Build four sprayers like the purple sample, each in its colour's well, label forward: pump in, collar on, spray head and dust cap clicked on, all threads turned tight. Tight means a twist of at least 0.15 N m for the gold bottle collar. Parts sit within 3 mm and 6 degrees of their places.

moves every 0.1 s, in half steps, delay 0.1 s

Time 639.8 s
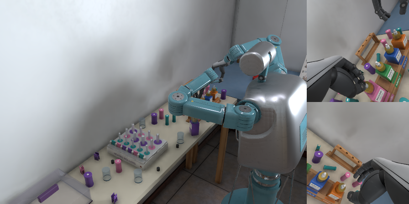C530 R598694661500600500432500573036t515521624i524573626m506572625e681646676 L560705616498600504551505414006t515464624i524443625m506443625e525668538

L500514500
hold
hold
L500500500
hold
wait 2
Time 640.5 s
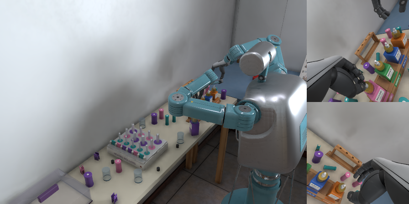C530 R598694661500600500432500573036t515521624i524573626m506572625e681646676 L560707616498600504551505414007t515464624i524442625m506442625e525670538

L500502500t501487496i498507498m500506498
L500504500t500498500i500501500m500501500
L500504500500502500500t500501500i500499500m500499500
Lt500501500i500499500m500499500
L502504499500502500500t500502499i500498499m500498499
L502500499t500502500i500498500m500497500
L500478500t500508500i500492500m500491500
L495456496500498500500i500492500m500491500
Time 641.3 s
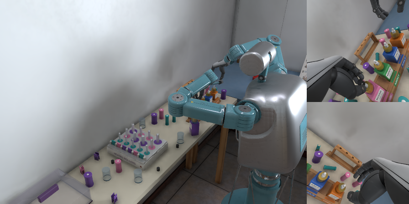C530 R598694661500600500432500573036t515521624i524573626m506572625e681646676 L560707616498600504549505413013t515468624i524440625m506439625e525670537

L475462481500496500500t500505500m500494500
L449482459498494501500i499498500m500499500
L427498440498490501500
L415504429500488500500e479508399
L410508425499488498500e485510390
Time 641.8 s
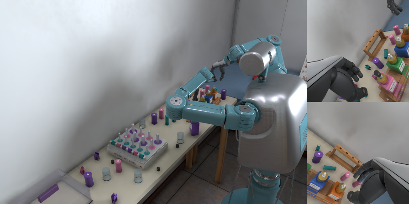C530 R598694661500600500432500573036t515521624i524573626m506572625e681646676 L548700606497600504554505416026t515474624i524433625m506433625e522668527

L410510425499486498500e494514396
L410510425499484498500e501512401
L408510427497482499500e507508402
L408508427498482501500
L410510425498480501500
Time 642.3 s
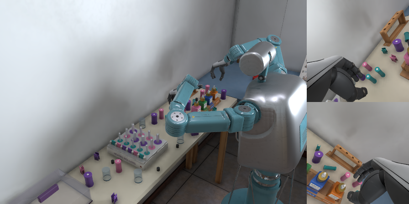C530 R598694661500600500432500573036t515521624i524573626m506572625e681646676 L524703586498600503566504425026t515474624i523433625m506433625e521671499

L410510425499480498500
L408510427499480498500
L410508425499480498500
L411508427498480501500
L410508425498480501500
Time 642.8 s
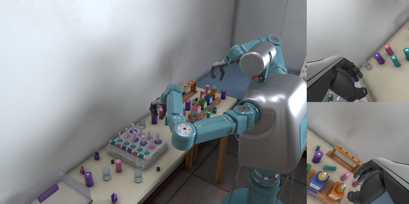C530 R598694661500600500432500573036t515521624i524573626m506572625e681646676 L500705566499600502578502438026t515474624i523433625m506433625e527673480

L408510427499480498500
L408510427499480498500e516496470
L410510425500482500500
L410508425498482501500
L410508425498482501500
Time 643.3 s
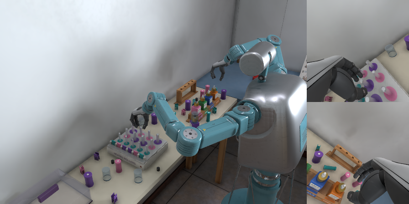C530 R598694661500600500432500573036t515521624i524573626m506572625e681646676 L476708546500600501588501452026t515474624i523433625m506433625e531673471

L411510427500484500500
L411512427500486500500
L411518427498488501500
L414530432498490501500
L429558444500492500500e489508519
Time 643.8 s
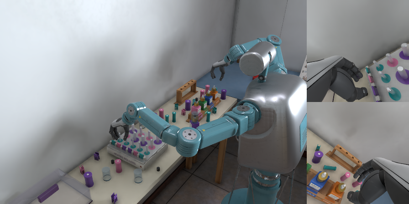C530 R598694661500600500432500573036t515521624i524573626m506572625e681646676 L452711527500600500593500464026t515474624i523433625m506433625e531674472

L448582458
L470584477
L487574492
L497544499
hold
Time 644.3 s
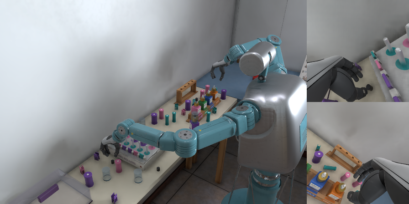C530 R598694661500600500432500573036t515521624i524573626m506572625e681646676 L443730519501600500594499467026t515474624i523433625m506433625e529679476

hold
hold
L500520500
L500538500498500501500
L500544500
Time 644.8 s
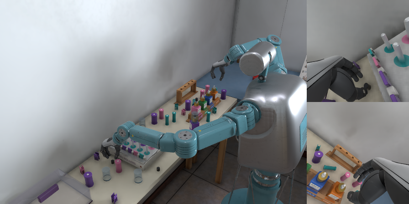C530 R598694661500600500432500573036t515521624i524573626m506572625e681646676 L443734519500600500594500467026t515474624i523433625m506433625e529680476

L500536500
L500520500
hold
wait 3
Lt500496500i500504500m500504500
hold
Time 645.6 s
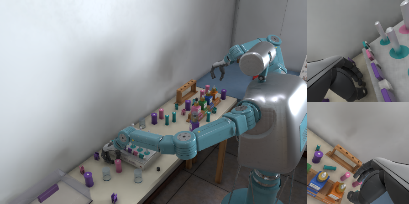C530 R598694661500600500432500573036t515521624i524573626m506572625e681646676 L443740519500600500594500467026t515474624i523433625m506433625e529682477

Li500505500m500504500
Lt500497500i500505500m500504500
Lt500497500i500505500m500504500
Li500505500m500504500
Lt500497500i500505500m500505500
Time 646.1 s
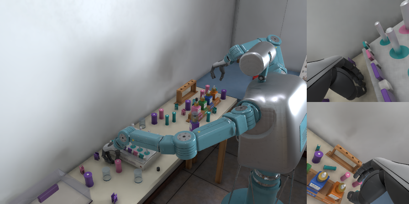C530 R598694661500600500432500573036t515521624i524573626m506572625e681646676 L443740519500600500594500467014t515469624i523440625m506439625e529682477

Lt500497500i500505500
Lt500501500i500500499m500505500
Lt500496499i500503499m500501499
L500502500t501487496i499507497m500504497
Lt502478493i498510497m500507496
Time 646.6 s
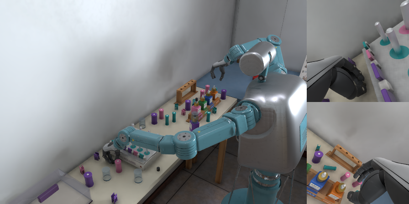C530 R598694661500600500432500573036t515521624i524573626m506572625e681646676 L443739519500600500594500467010t515469624i524443625m506444625e529682477

R500500500500492500500 L500482500t502484495i498508497m500506497
R500500500500478500500 L500450500t502485495i498508497m499507497
R500500500500468500500 L505418504t502485495i498509497
R503500501500464500500 L514400510
R501500502500472500500 L529402526500502500500t502484494i498510496
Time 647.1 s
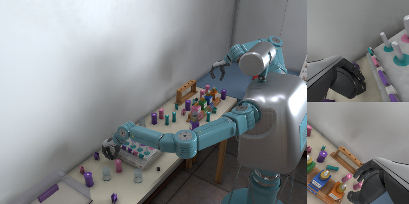C530 R598694661500600500422500563036t515521624i524573626m506572625e684649677 L443730519500600500594500467007t515465624i524444625m506444625e529679475

R500500500 L550416543500504500500m500508496
L568442558500508500500t502482493e509478482
L579464568502510499500t502480493i497511496m500509496
L585480573501510497500t502479492m500510495
L586486575499512498500
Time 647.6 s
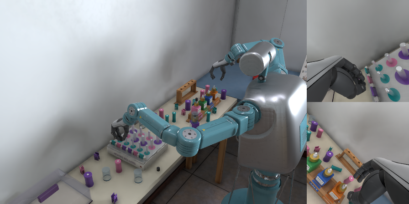C530 R598694661500600500415500553036t515521624i524573626m506572625e686651677 L457711531499600500592501462006t515465624i525444625m506444625e531674471

L586488575499514498500i497512495m499510495
L586488575502514499500
L586488575502514499500
L586488575499516498500e487492523
L586486575499518498500
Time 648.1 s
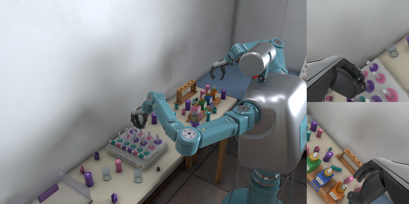C530 R598694661500600500415500553036t515521624i524573626m506572625e686651677 L480708551499600500587501451006t515465624i524444625m506444625e530674473

L585486573502518499500
L585486573502516499500
L586486575499516498500
L586486575499518498500
L586486575502518499500e481488565
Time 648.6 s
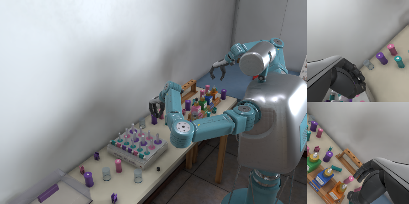C530 R598694661500600500415500553036t515521624i524573626m506572625e686651677 L503704571499600500579500439006t515465624i524444625m506444625e525672484

L586486575502518499500e483484572
L586488575500518500500
L586488575500516500500
L585486573502516499500
L586486572502516499500
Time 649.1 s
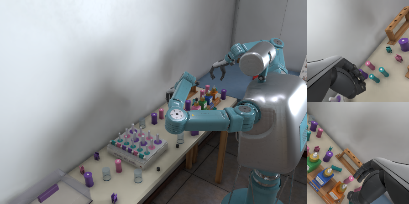C530 R598695661500600500415500553036t515521624i524573626m506572625e686651677 L525700591499600500568500427006t515465624i524444625m506444625e520669505

L586486575499516498500e508478595
L586486575500514500500
L586486575500514500500
L585486573502512499500
L585486573502512499500
